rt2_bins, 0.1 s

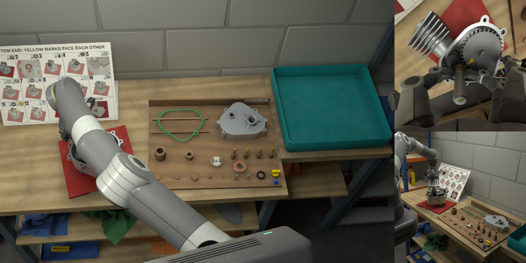R 668 385 136, 0 -3 -100, -63 -77 3, 23, tips 0 -25 159, 30 100 174, 0 21 160, -30 100 174. Base. Camera -160 240 1441, 52 -15 -84, -21 -98 4

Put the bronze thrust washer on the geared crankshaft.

0 128 128 128 128 128 128 241 128 128 128 128 128 128 128 128 128 128 128 128 128 128 128
